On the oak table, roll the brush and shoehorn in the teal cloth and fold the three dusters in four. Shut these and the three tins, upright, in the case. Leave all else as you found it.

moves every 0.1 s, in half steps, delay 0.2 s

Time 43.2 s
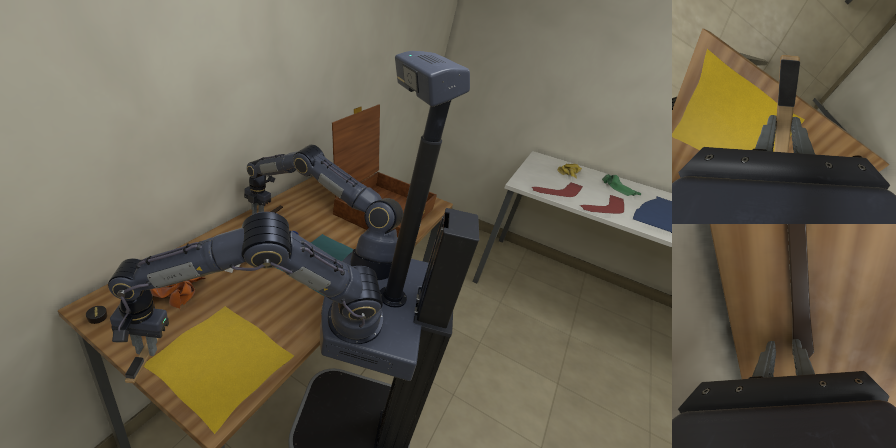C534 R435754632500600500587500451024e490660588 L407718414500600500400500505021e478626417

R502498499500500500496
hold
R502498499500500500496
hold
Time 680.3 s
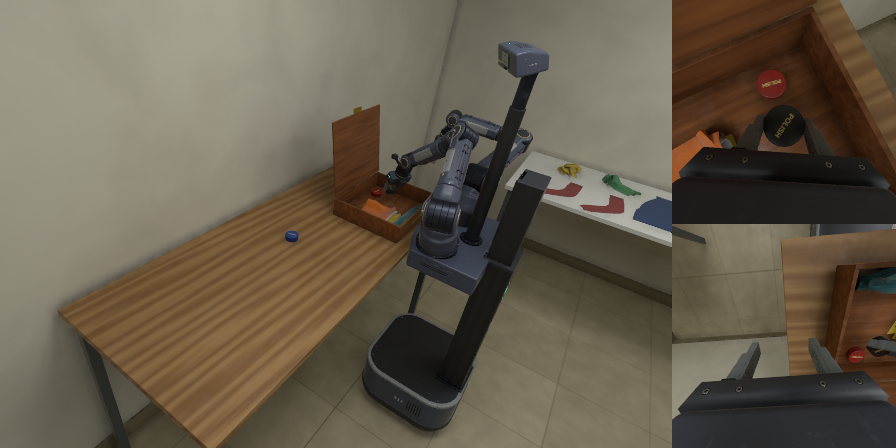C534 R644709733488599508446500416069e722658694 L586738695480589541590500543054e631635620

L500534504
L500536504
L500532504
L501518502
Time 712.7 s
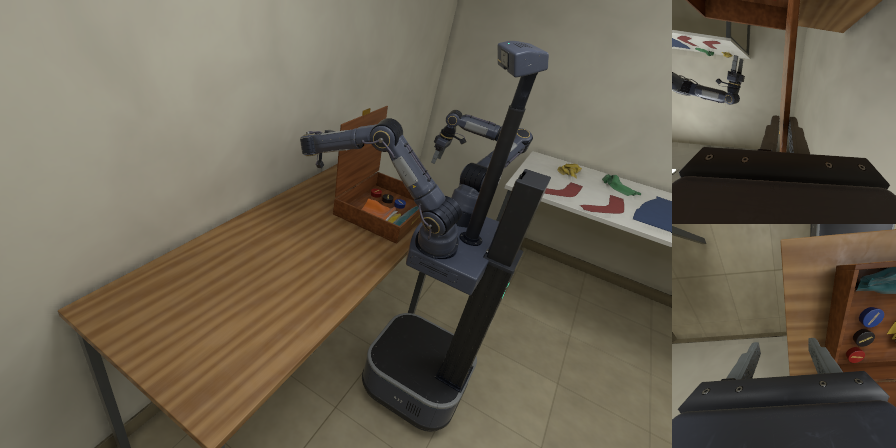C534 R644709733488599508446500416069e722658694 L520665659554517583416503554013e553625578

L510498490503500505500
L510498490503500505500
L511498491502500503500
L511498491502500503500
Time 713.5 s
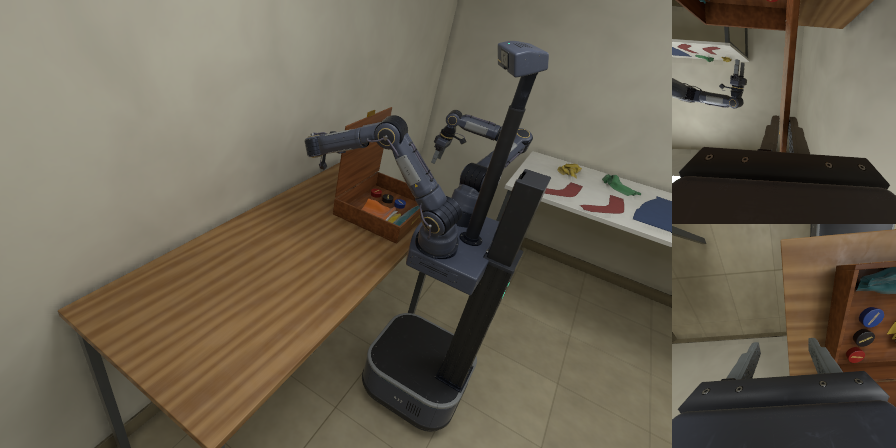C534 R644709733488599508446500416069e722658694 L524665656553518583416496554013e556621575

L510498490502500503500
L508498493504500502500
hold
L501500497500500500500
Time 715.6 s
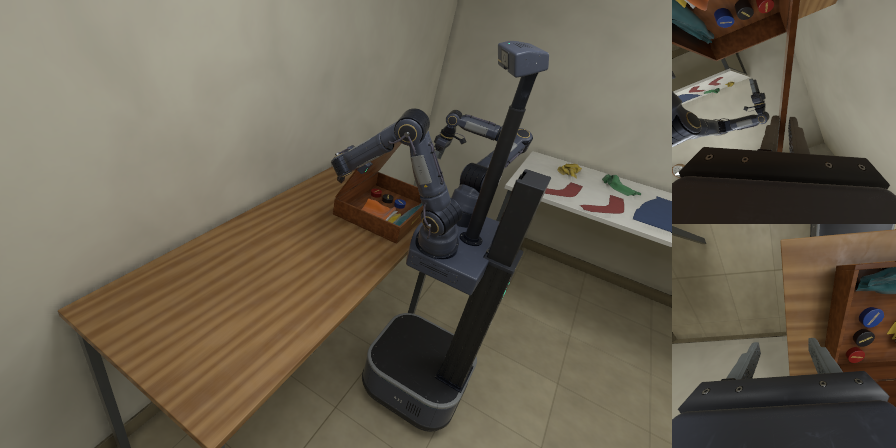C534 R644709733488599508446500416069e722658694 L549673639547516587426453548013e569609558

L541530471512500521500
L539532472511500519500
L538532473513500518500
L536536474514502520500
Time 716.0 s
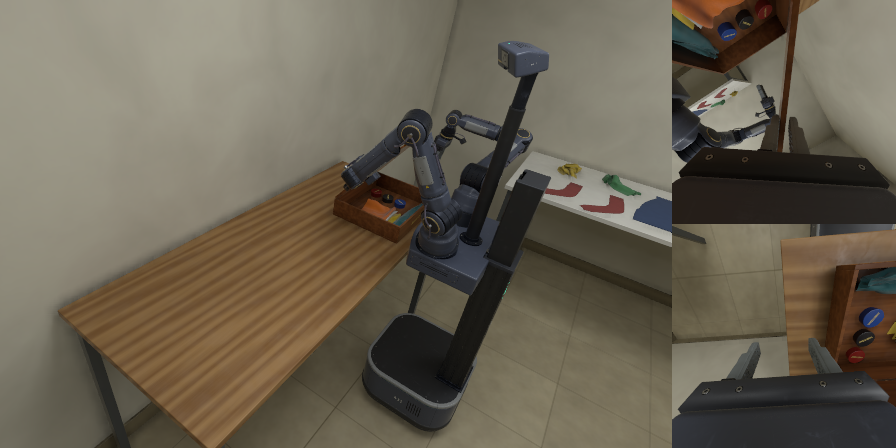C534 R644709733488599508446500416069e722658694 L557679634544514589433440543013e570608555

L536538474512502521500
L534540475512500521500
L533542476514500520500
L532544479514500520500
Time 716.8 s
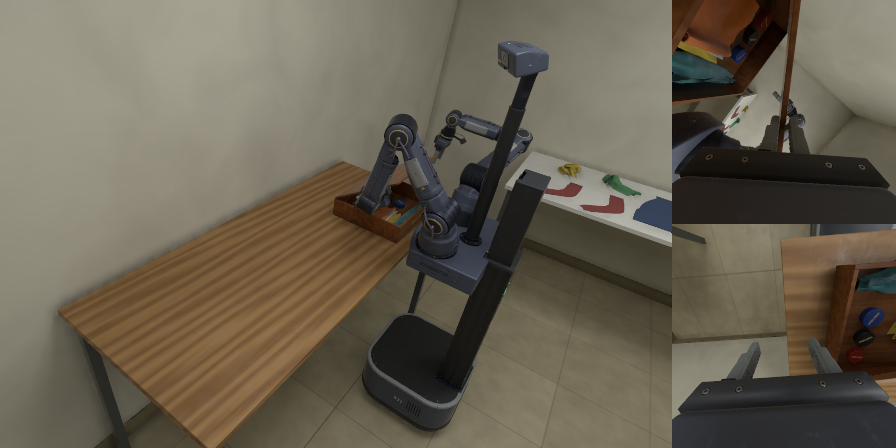C534 R644709733488599508446500416069e722658694 L571697626541510591454416530013e560614558

L519544484510500517500e455544526
L518544487510500517500e455548522
L516542488510500517500e454552517
L515538489511500515500e458552515
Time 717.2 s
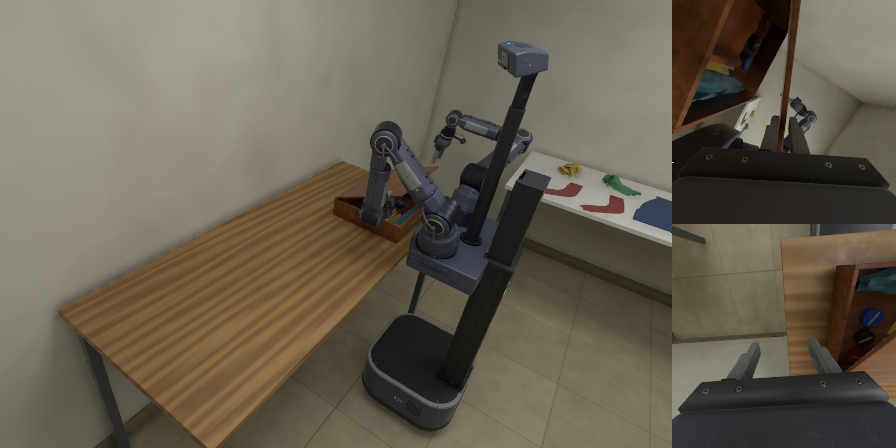C534 R644709733488599508446500416069e722658694 L575706623540508591466409523013e551623563

L515536489510500513500
L511534491508500514500
L509532492507500512500
L508528493506502510500
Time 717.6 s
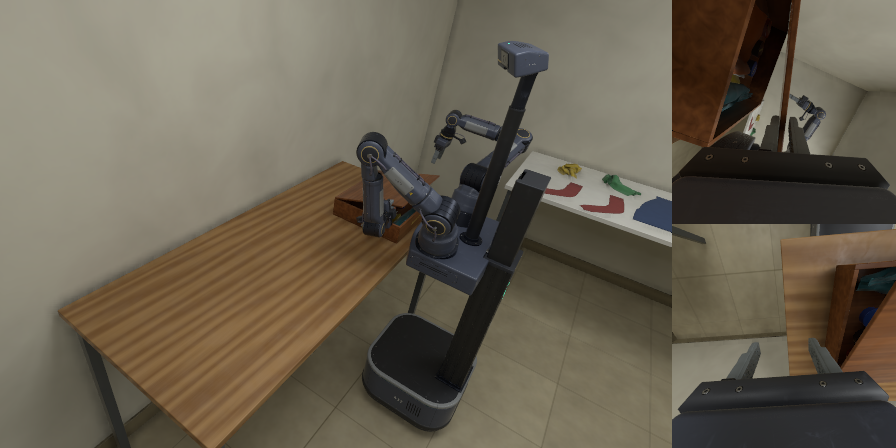C534 R644709733488599508446500416069e722658694 L578715621539505592476404515013e541634567

L506524494505502509500
L504518495505500509500
L504514495
L502508496502500503500
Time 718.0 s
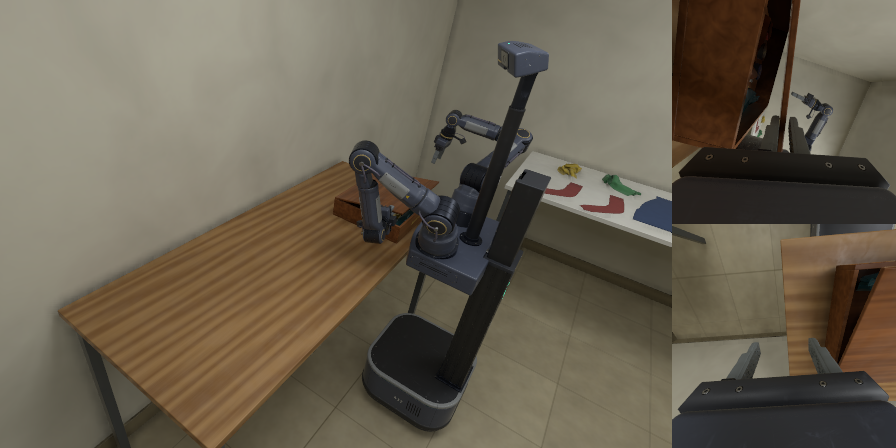C534 R644709733488599508446500416069e722658694 L579721620539504592484402511013e535644568

hold
hold
R492496475497500495503
R484492452495502491500
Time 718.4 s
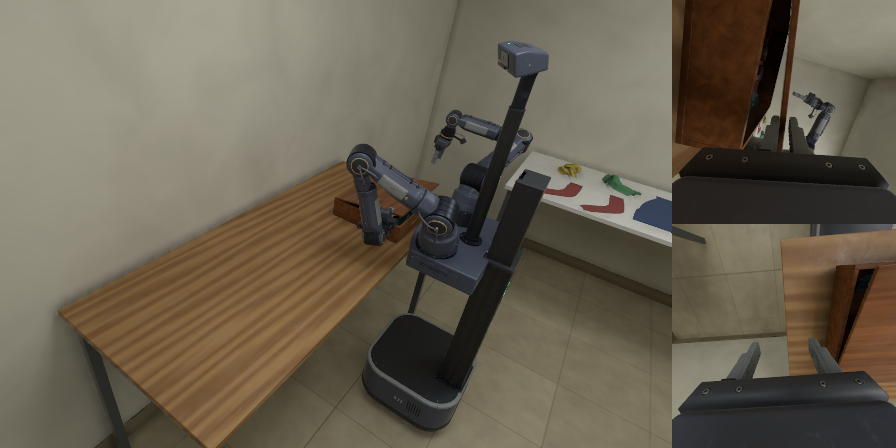C534 R644709733488599508446500416069e722658694 L579723620539504592486402510013e534646568

R480490442494502490500
R480490442494502490505
R479490440494502490500
R480492442491504489500
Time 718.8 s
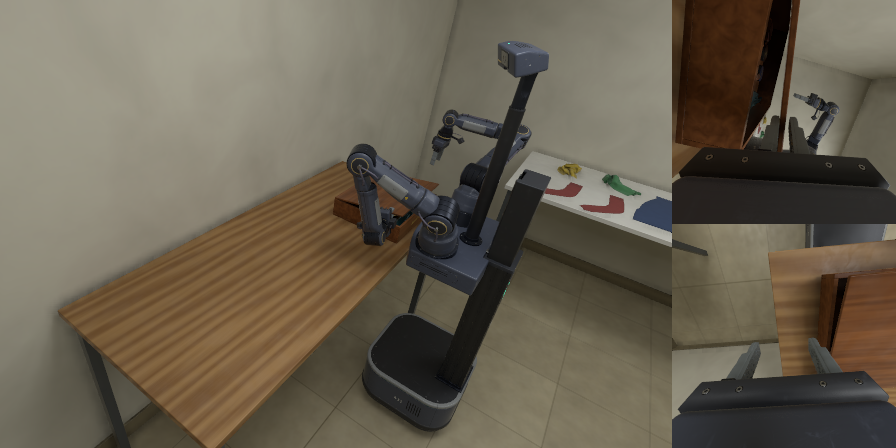C534 R641708723494600504445500417074e719654695 L579723620539504592486402510013e534646568

R480492442491502489500
R480490445494502490504
R479490443494502490500e464480514
R480490442492502491500
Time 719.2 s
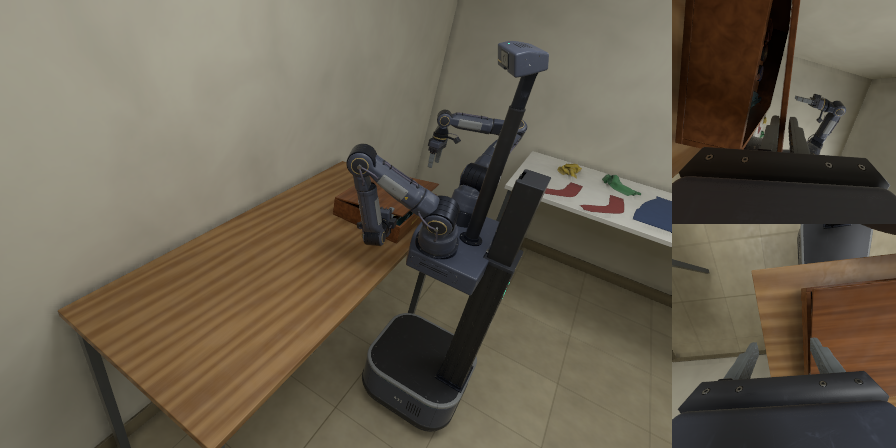C534 R636706712502600499443500418078e713647697 L579723620539504592486402510013e535646568

R480490442491502489500
R480492442494502490500
R481498439494500490500
R483504436492500491503
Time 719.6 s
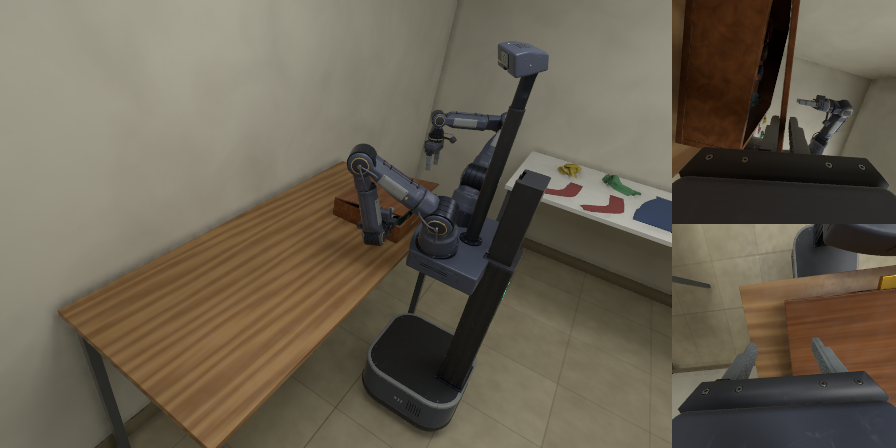C534 R631704699511599494442501419078e703641700 L579723620539504592486402510013e535646568

R483506436492498491500
R483506436492498491504
R482506434493498492500
R482508434493498492500
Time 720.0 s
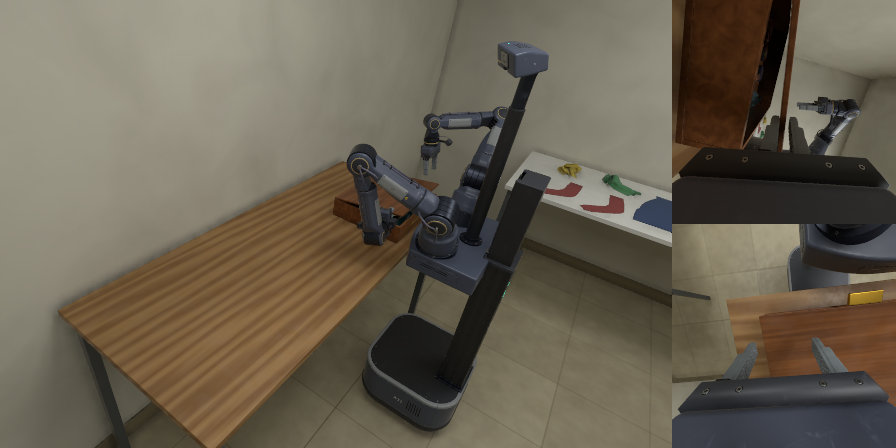C534 R627705685518598488443501418082e693638703 L579723620539504592486402510013e535646568

R483508436492498491500
R482506434492498491500
R482506434492498491500
R482506434492498491503
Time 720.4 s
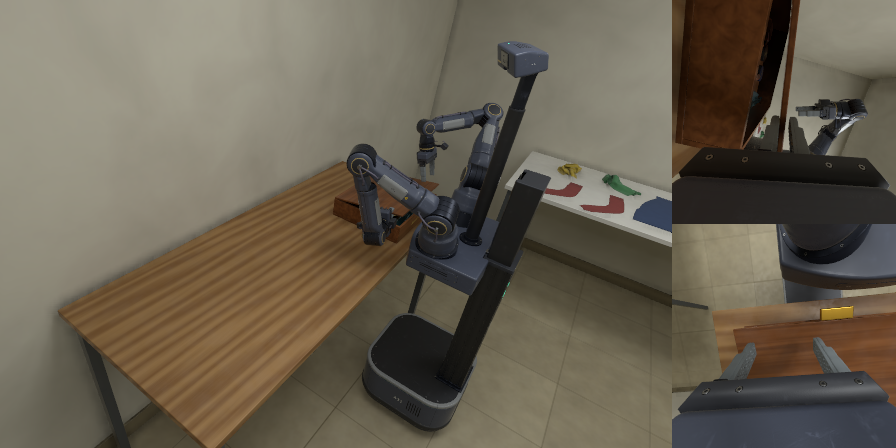C534 R623707673524596484444501417082e684636705 L579723620539504592486402510013e535646568

R483508436492498491500
R483508436493498492500
R483506436493498492500
R485504442493500492500
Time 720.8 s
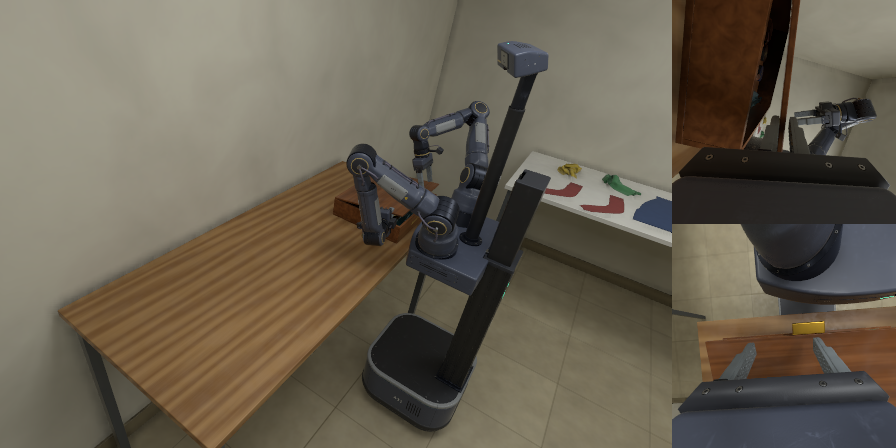C534 R619709660532593480445501416083e669637708 L579723620539504592486402510013e535646568

R490502462495500496500
hold
R502500496500500500500
hold
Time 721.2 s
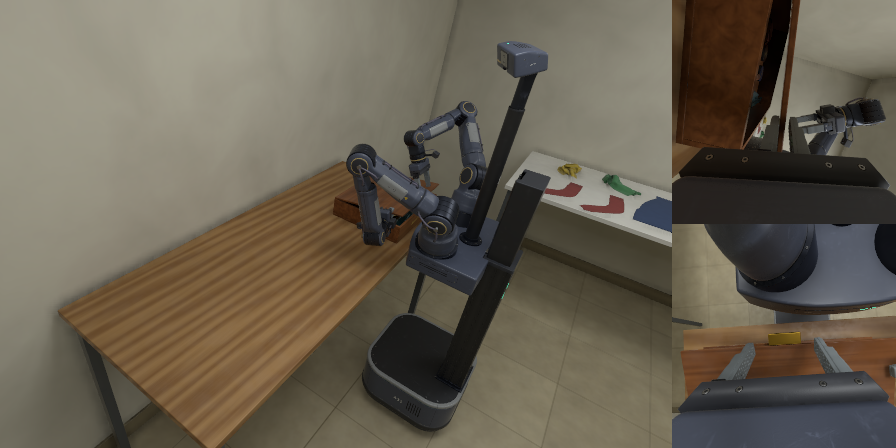C534 R616710650536591477446500416085e656639709 L579723620539504592486402510014e535646568

R502500499
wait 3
R503500501
hold
hold
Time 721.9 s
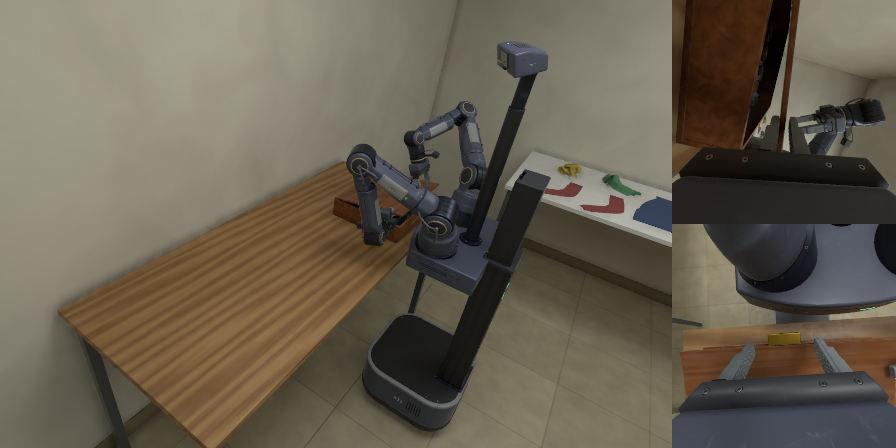C534 R616710650536590477446500416085e656639709 L579723620539504592486402510013e535646568

hold
R507514496500500500497
R511528491500500500494e493518511
R513536490
R514534492
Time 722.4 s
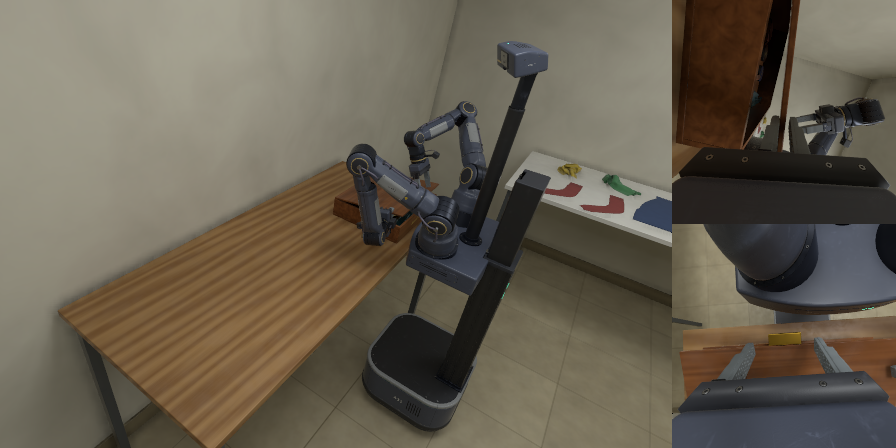C534 R617711650536590477446500416085e656639709 L579723620539504592486402510013e535646568

R512528493
R509518495
R506514494
R506514494501500502497
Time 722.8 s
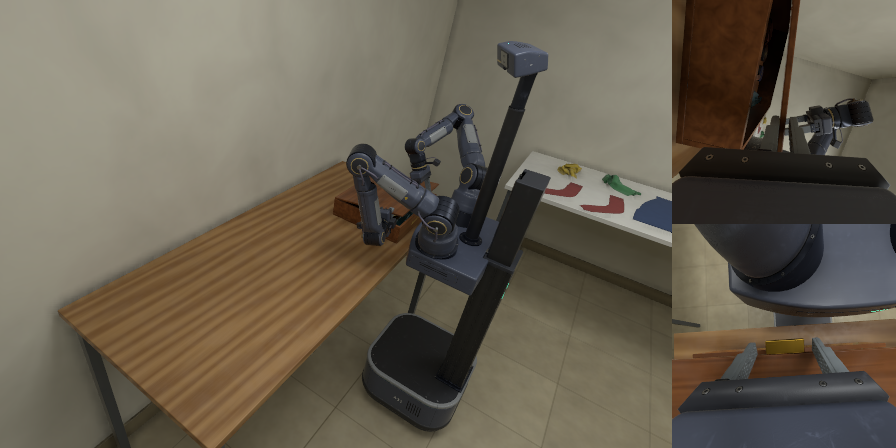C534 R619719648536590477446500416079e654643712 L579723620539504592486402510013e535646568

R509514495
R509512495500500500500
R505508497
hold
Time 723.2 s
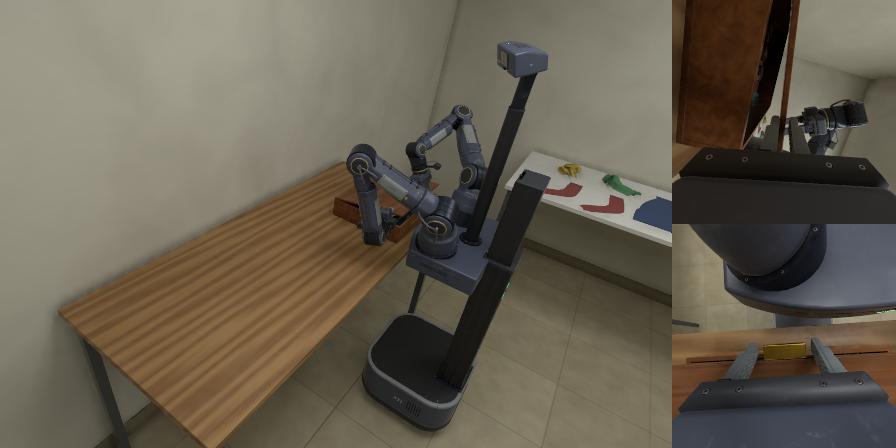C534 R620722647536591477446500416076e653644712 L579723620539504592486402510013e535646568

hold
hold
R502498499500500500495
hold
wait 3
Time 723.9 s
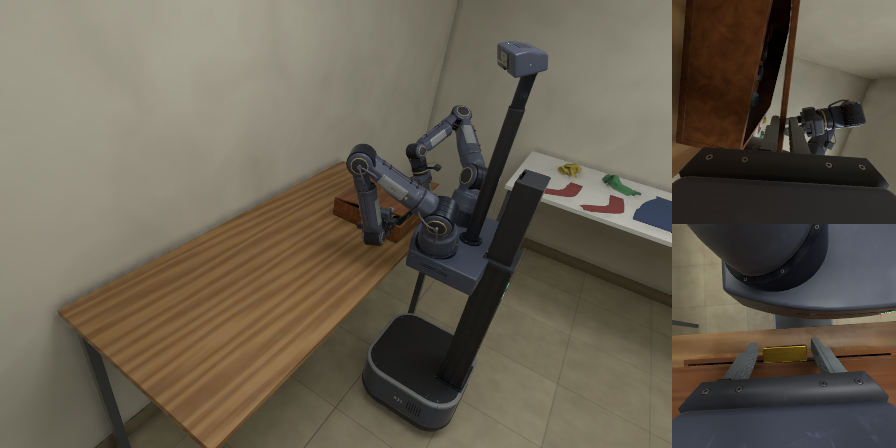C534 R621723647536590477446500416076e653645712 L579723620539504592486402510013e535646568

R502500499500500500495
hold
R502500499500500500495
hold
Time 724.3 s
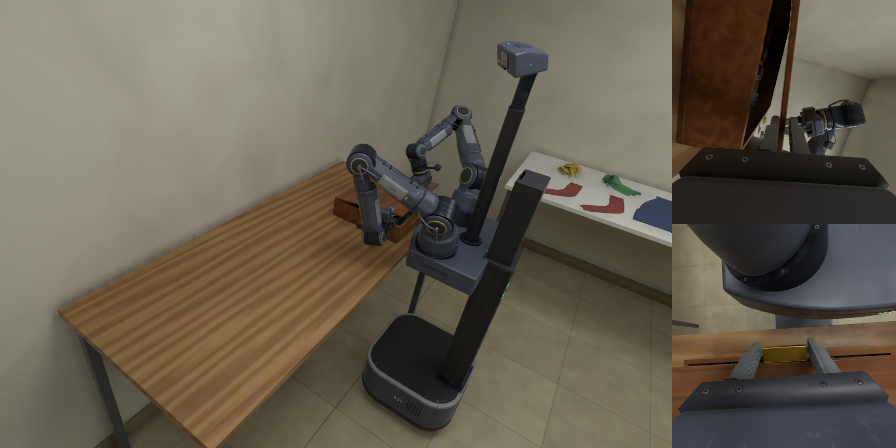C534 R621723647536590477446500416066e653645712 L579723620539504592486402510013e535646568

R502498499500500500495
hold
hold
hold
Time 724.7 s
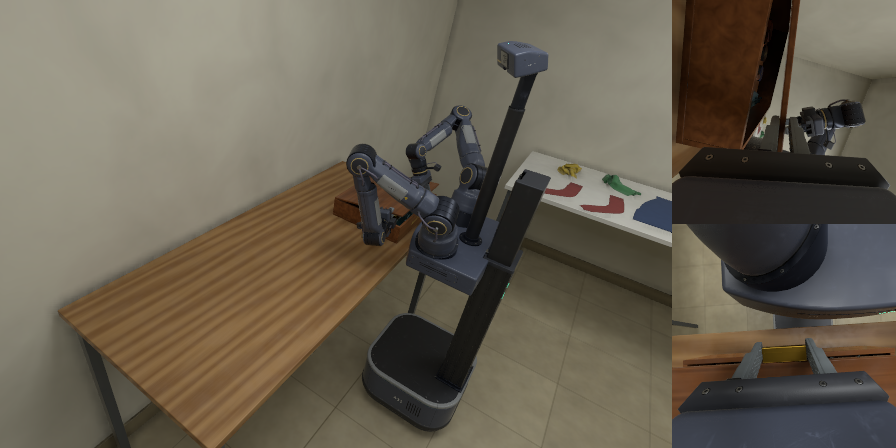C534 R621723647536590477446500416060e653645712 L579723620539504592486402510013e535646568

R502498499500500500495
hold
hold
L502498499500500500506
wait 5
L502500496500500500507
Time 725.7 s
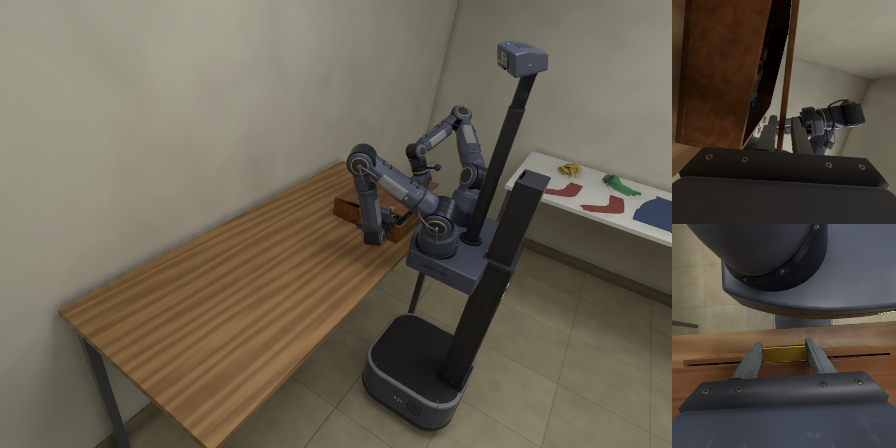C534 R621723647536590477446500416060e653645712 L579723620539504592486402510019e535645568

hold
L502500499
hold
L499500494
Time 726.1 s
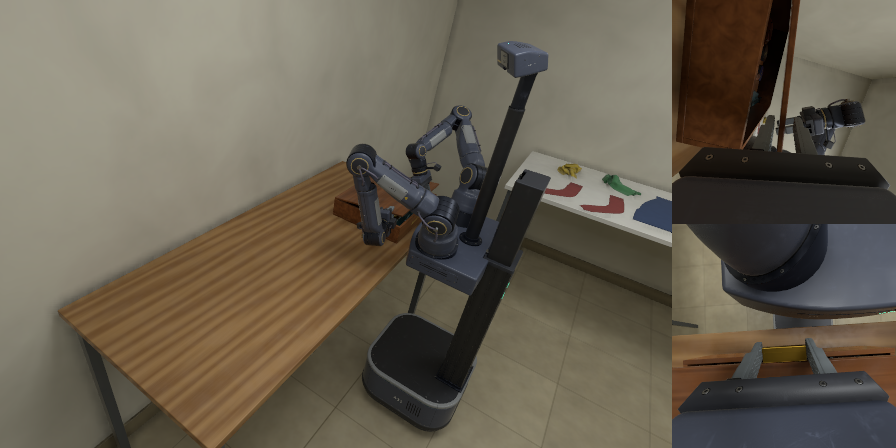C534 R621723647536590477446500416060e653645712 L579723620539504592486402510026e535646568

L492498482
L485498474500500500503
L485500474
L485500474500500500504
L486498471e500498488
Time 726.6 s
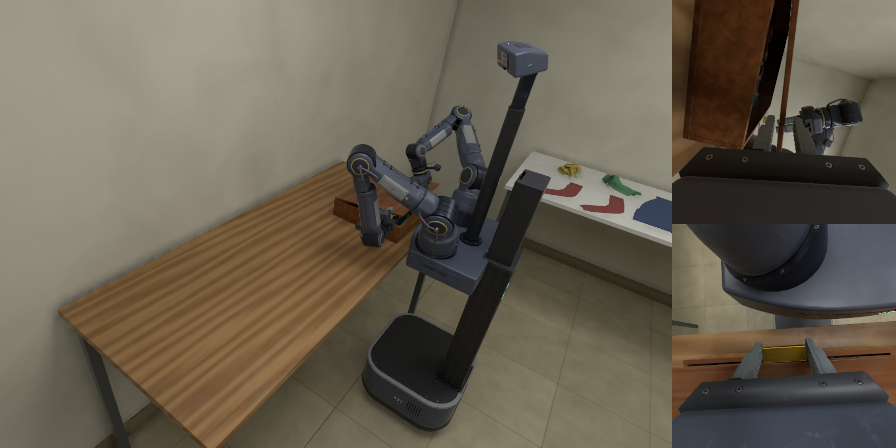C534 R621723647536590477446500416060e653645712 L577723616539504592485402510026e534645565

L480498470500500500510e500496488
L471498466e501494481
L465496460500500500507e502492476
L464494458e503492477
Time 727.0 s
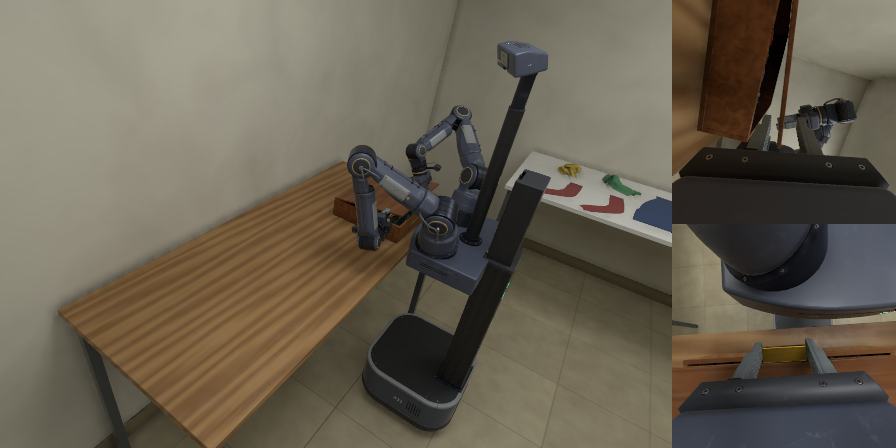C534 R621723647536590477446500416060e653645712 L573723611539504592485402510036e534644562

L462494459501500502507
L464496461
L473496469
L488496484
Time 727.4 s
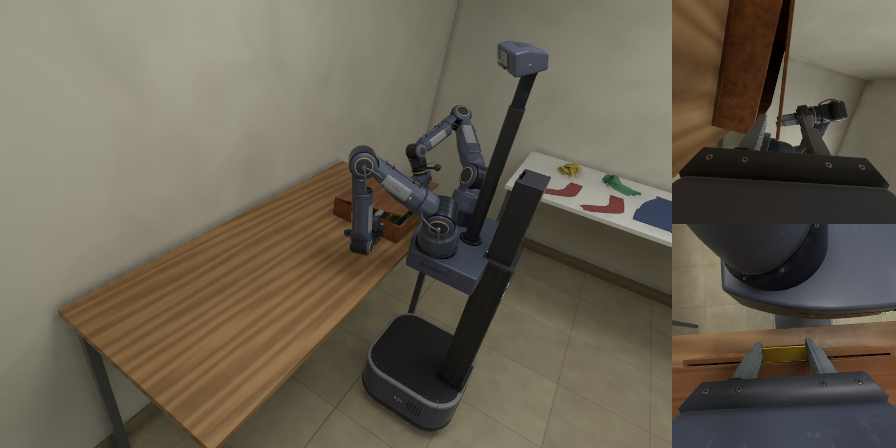C534 R621723647536590477446500416060e653645712 L565722602539504592486402510050e535642557

hold
hold
hold
hold
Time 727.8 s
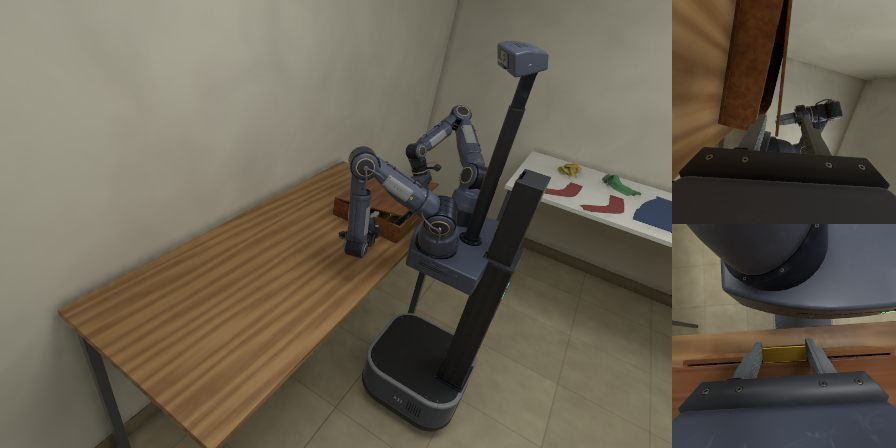C534 R621723647536590477446500416060e653645712 L561721598539504592486401510050e535642555

hold
L501500502
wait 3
R503502501501500502500
R504506500502500503500
R504508500502500503500
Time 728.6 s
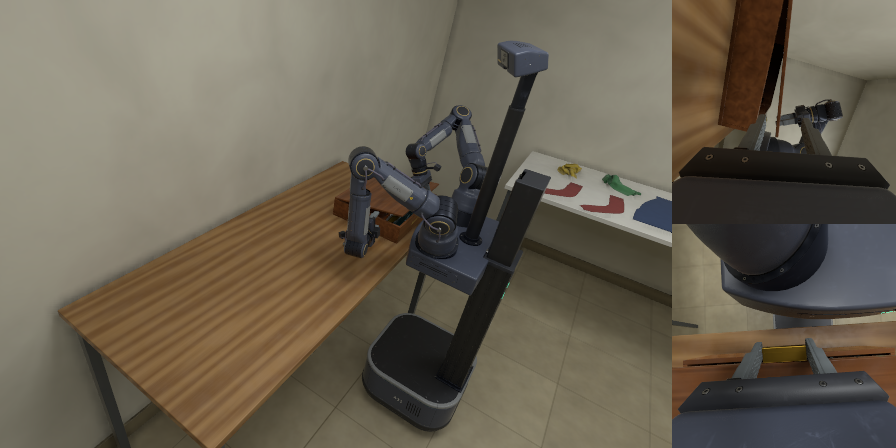C534 R621723647536590477446500416060e653645712 L561722599539504592486401510050e535642555

R504510500504500502500
R504510500504500502500
R504510500502498503500
R504510500502498503500
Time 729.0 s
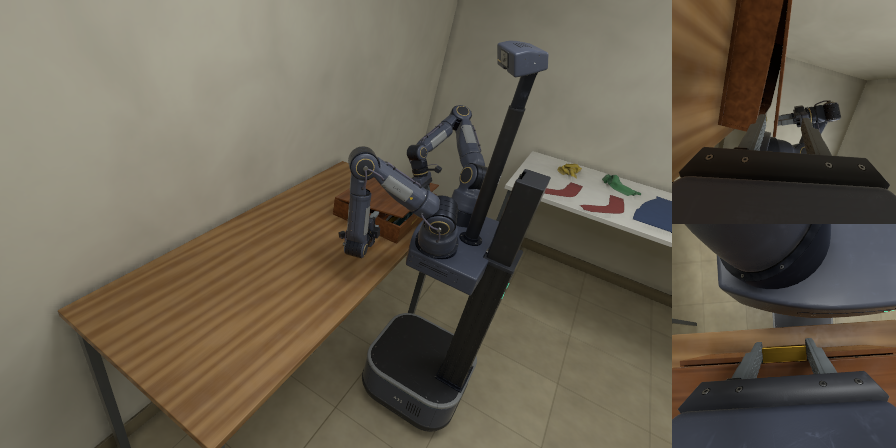C534 R621725647534592478446500416060e653645712 L561722599539504592486401510050e535642555

R504510500502498503500
R504510500502498503500
R504510500
R504510500502498503500
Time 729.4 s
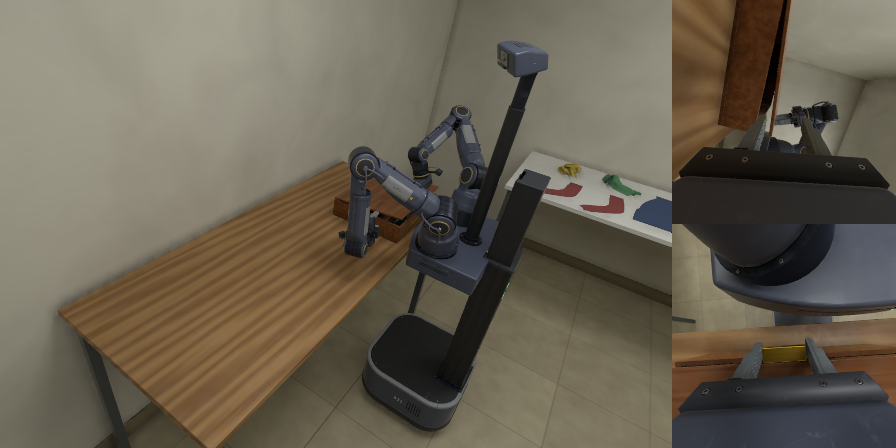C534 R621727647531593479446500416060e653645712 L561722599539504592486401510050e535642555

R504510500502498503500
R504510500502498503500
R504510500
R504512500502498503500
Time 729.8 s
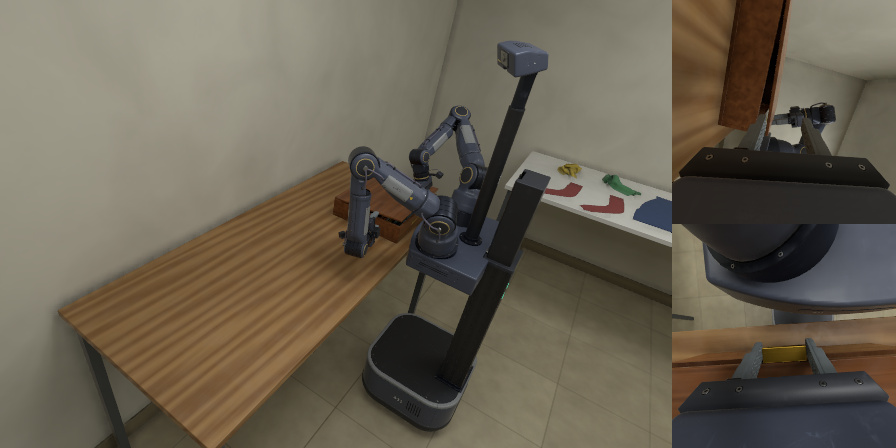C534 R621730647529594481446500416060e652645712 L561722599539504592486401510050e535642555

R504510500502498503500
R504510500502498503500
R504510500502498503500
R504512500
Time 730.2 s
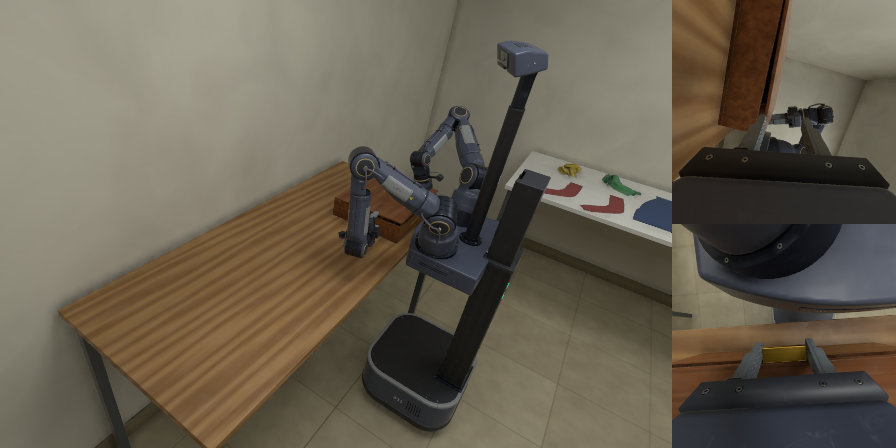C534 R621732647527595482446500416060e651646712 L561722599539504592486401510050e535642555

R504510500502498503500
R504508500
R504508500501498502500
R504508500503498501500
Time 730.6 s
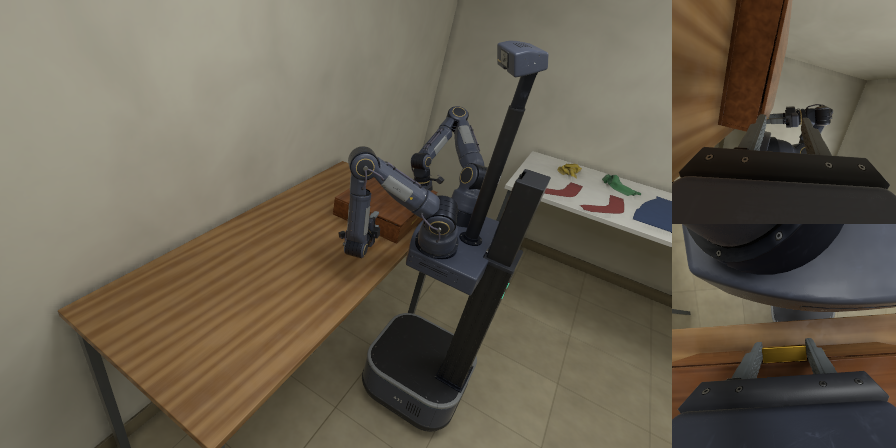C534 R621735647524596484446500416060e650646713 L561722599539504592486401510050e535642555

R504506500
R502500499500500500500
R504500500
hold
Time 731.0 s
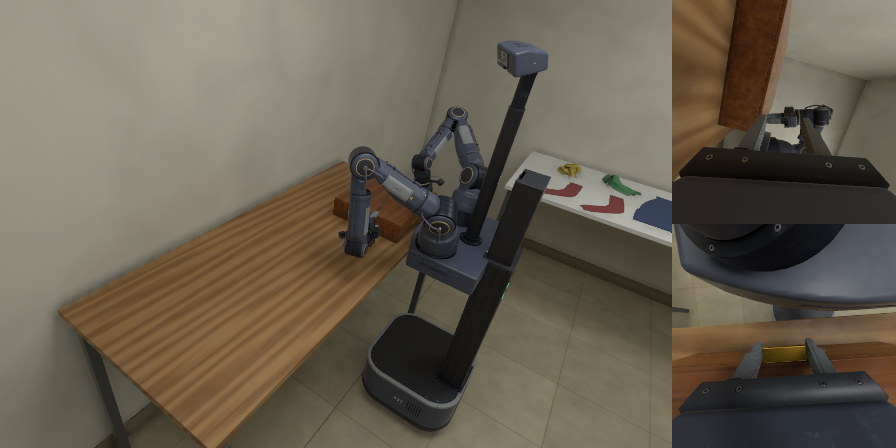C534 R621736647523596485446500416060e649647713 L561722599539504592486401510050e535642555

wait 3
R504500500500500500511
hold
R504500500500498500500
hold
R502498499500500500511
hold
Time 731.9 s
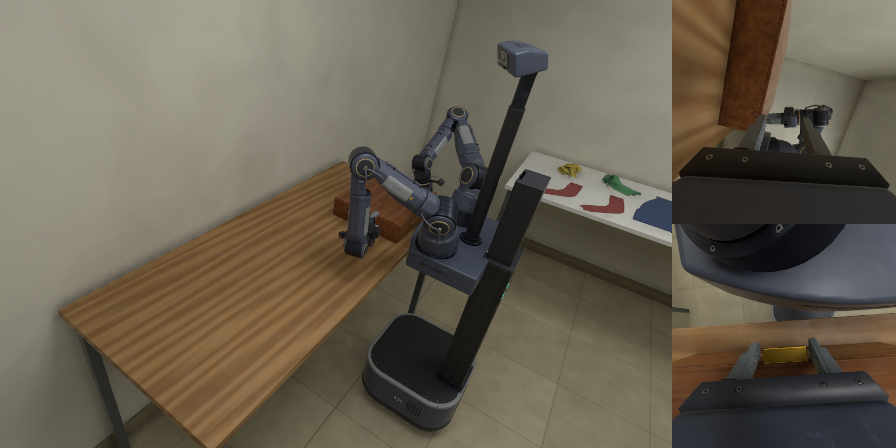C534 R621737647523596485446500416071e650647713 L561722599539504592486401510050e535642555

L502498499500500500506
R498488501500500500503 L498498497
R496470505500500500505 L495496491500500500513
R492458507 L491494489
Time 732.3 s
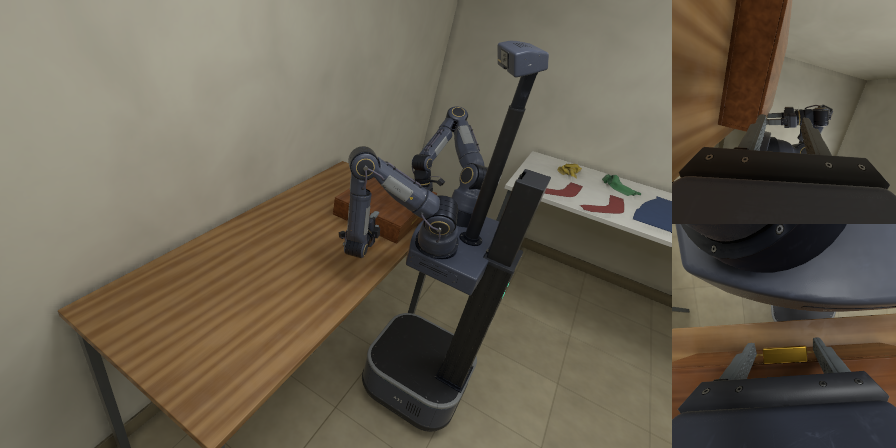C534 R621736647524596485446500416082e650647713 L561721599539504592486401510050e535642555

R491454505501500502503 L490492487500500500520
R490454506 L490494487
R491454508500500500503 L490494487500500500527
R487452514501500502500 L487492486
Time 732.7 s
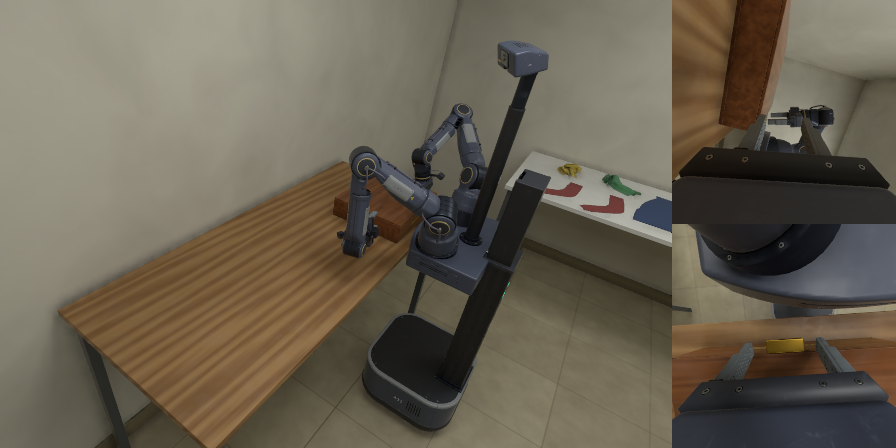C534 R620729648523596485446500416090e654642711 L559721597539504592486402510050e536641554

R484448528503500505503 L484490484500500500519
R481444539507500508500e544476488 L482488481
R480442542508500509503 L483488480501500502506
R478442543506500510500 L481488479
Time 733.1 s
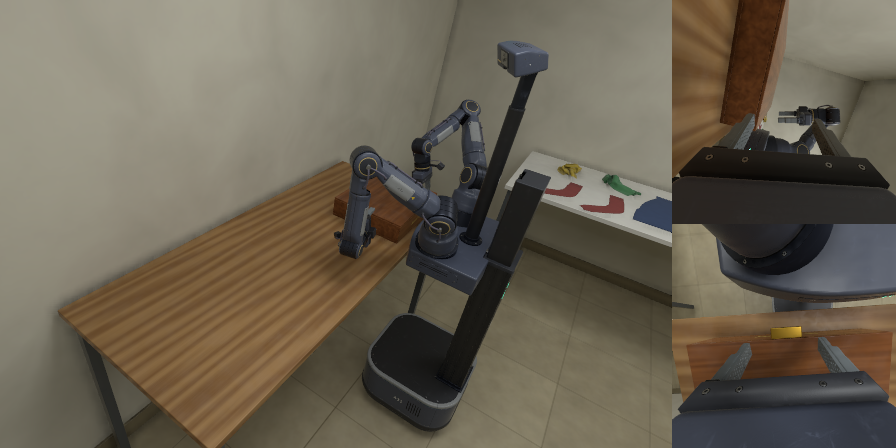C534 R616718652521597486446500416096e661636708 L556719594539504592486402510085e536640552

R479442540505500509503 L481488479500500500507
R477442541508500509500 L481488479
R477442541508500509503 L481488479500500500507
R478442543506500510500 L481488479
